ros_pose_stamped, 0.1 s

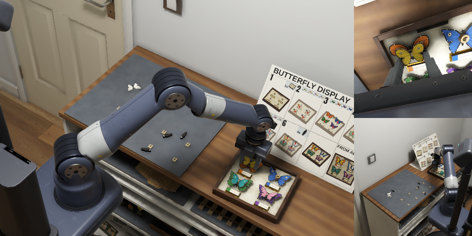R 484 -391 51, 0 2 -100, 5 -100 -2, 44. Base. Camera -619 -777 1443, 59 37 -72, 55 -83 3
pose: {position: {x: 0.4843, y: -0.3911, z: 0.0508}, orientation: {x: -1.000, y: -0.027, z: 0.000, w: 0.008}}
gripper: {position: 0.0438}
base: {forward: 0.0000, left: 0.0000, turn_left: 0.000}

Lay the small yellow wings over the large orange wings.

pose: {position: {x: 0.4840, y: -0.3910, z: 0.0469}, orientation: {x: -1.000, y: -0.028, z: -0.001, w: 0.008}}
gripper: {position: 0.0411}
